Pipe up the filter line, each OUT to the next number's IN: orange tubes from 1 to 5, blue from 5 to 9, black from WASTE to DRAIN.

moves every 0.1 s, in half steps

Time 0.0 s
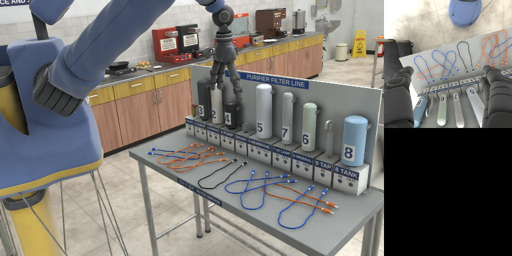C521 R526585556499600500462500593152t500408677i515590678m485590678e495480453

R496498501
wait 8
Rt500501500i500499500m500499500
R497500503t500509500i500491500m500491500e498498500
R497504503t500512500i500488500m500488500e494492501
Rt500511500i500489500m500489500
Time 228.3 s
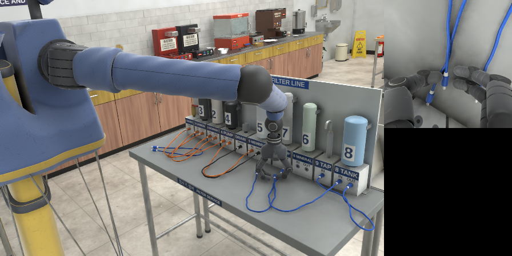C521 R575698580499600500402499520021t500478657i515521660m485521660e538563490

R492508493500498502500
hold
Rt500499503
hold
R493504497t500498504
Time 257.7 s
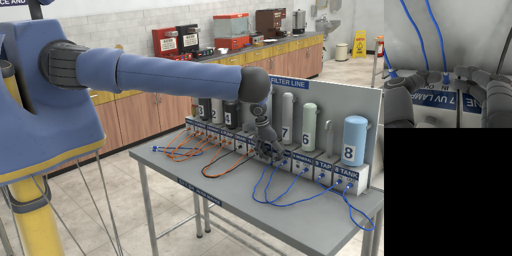C521 R578684603523597500443514581023t500476658i515521660m485523660e539566503

R419462522498474502500m500499500
R399480542499464504500m500498500
R388494559499456506500m500497500
R385498564497452507500e502504538
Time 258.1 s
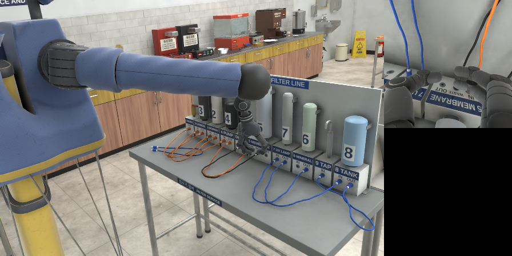C521 R561680609521598504427512567022t500477658i515521660m485523660e539564504

R385498564497452507500e502502547
R384498562497452507500e500506549
R384498562497454507500e500506555
R384496562497454507500
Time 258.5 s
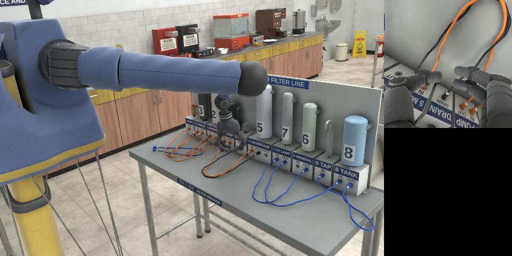C521 R532680625513599509405510531022t500477658i515521660m485521660e539565516

R384496562497452505500e497490574
R384498562495452505500e497472589
R385496564495452505500e491482592
R384498562495454503500e486500589
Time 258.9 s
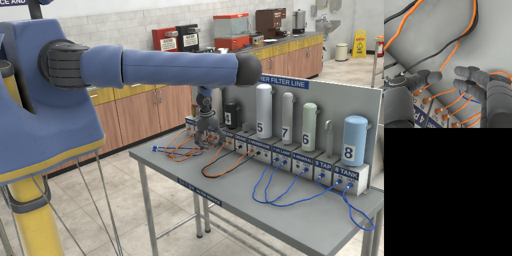C521 R510680637507599509400507499022t500477658i515521660m485521660e538561536

R384498560495454503500e481506592
R384498560495452503500e476502597
R384498562495452503500e469472613
R384498562495454503500e460466621
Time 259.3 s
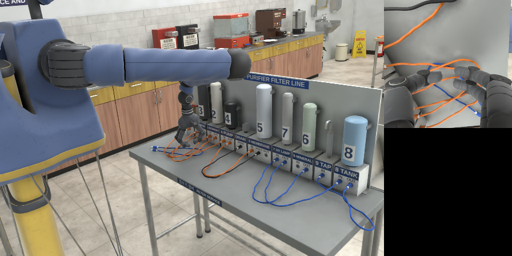C521 R481680652501600506409504459022t500477658i515521660m485521660e532559560

R384496562494454501500e455482614
R384498560494452501500e448500609
R388498559494454501500e443498606
R393502556496456499500e438504601
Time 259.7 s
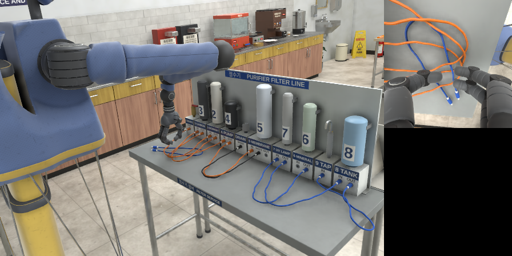C521 R459680664499600502427501432022t500477658i515521660m485521660e520556586

R406506549496462499500e439506589
R422512539496470499500
R445518528498478500500
R465516518500486500500
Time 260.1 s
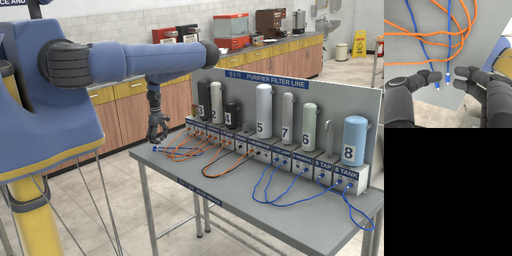C521 R440683674499600498448498415022t500477658i515521660m485521660e508557603

R481510508500492500500
R491504504
hold
hold
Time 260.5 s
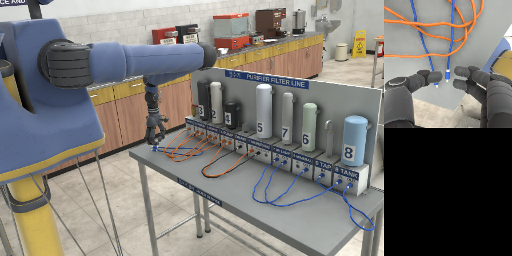C521 R437685676499600498452498412022t500477658i515521660m485521660e505558605

R487504497
R476514495500498500500
R479532496
R490546500
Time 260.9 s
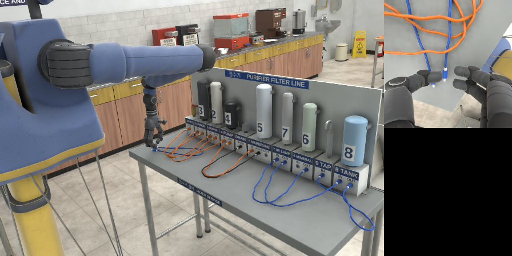C521 R434689675499600498453498412022t500477658i515521660m485521660e504562606

R496546501
R498538500
R498526498
R498514498
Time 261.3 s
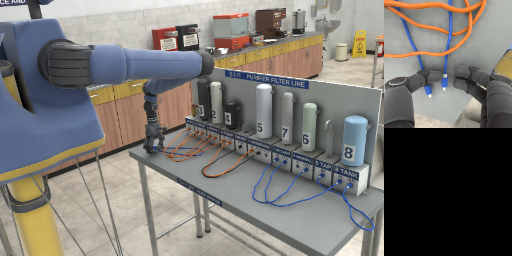C521 R434698675499600498453498412022t500477658i515521660m485521660e502568606

R498506502
R499502504
R502502508
R502504510t500500501
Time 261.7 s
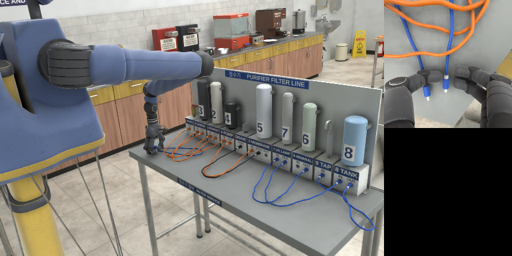C521 R434699676499600498453498412021t500478658i515521660m485521660e502568607

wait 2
Rt500498501
Ri500500501
Rt500503501i500496500m500496500
R500504500500498500500t500504501
